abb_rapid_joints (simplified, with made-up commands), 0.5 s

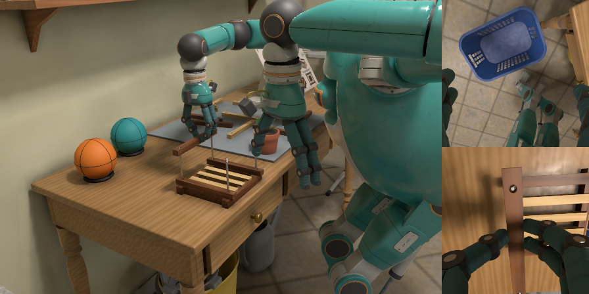R joints 114 29 -74 80 93 -91 -75, 502 53 134, -2 1 -100, -87 49 2, 12, tips 0 -14 145, 12 15 147, -12 15 147. L joints 121 128 -86 131 -71 92 -27, 310 424 219, 0 0 -100, 56 -83 0, 126, tips 0 75 145, 12 -74 147, -12 -74 147. Torso joints 397. Base. Camera 359 1049 514, 8 -92 -39, -100 -7 -5
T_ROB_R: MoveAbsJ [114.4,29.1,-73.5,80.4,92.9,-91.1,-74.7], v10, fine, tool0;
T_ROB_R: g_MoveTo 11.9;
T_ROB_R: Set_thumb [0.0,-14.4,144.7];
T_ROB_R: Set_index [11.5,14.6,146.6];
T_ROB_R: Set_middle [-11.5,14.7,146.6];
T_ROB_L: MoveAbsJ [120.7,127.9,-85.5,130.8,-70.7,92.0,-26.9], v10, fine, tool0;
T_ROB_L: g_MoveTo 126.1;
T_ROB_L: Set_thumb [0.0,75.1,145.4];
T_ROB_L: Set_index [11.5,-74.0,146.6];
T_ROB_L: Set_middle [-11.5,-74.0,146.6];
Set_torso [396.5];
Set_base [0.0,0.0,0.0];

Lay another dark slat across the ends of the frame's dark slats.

T_ROB_R: MoveAbsJ [110.3,27.9,-75.4,80.1,89.2,-87.8,-74.9], v100, fine, tool0;
T_ROB_R: g_MoveTo 0.2;
T_ROB_R: Set_thumb [0.0,6.7,133.9];
T_ROB_R: Set_index [11.5,-3.6,138.8];
T_ROB_R: Set_middle [-11.5,-3.5,138.9];
Set_base [-0.1,-0.1,0.0];
